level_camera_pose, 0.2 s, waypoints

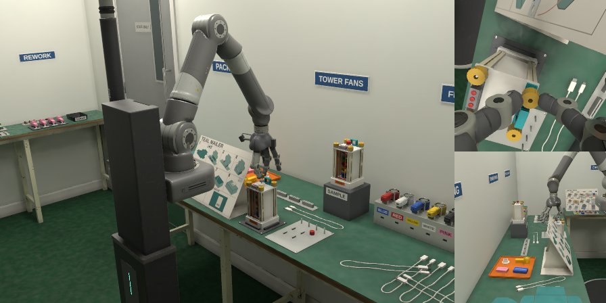R 117 670 1782, 0 100 0, 56 0 83, 16, tips 0 -21 175, 30 95 177, 0 19 178, -30 95 177. Base. Camera 881, -1 31 95, 100 4 0
R529668696500600500556500583016t500500500i500500500m500500500r500500500 B500500500

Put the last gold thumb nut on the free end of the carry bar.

R529669696500600500556500583002t500507497i500500499m500488496r500501499
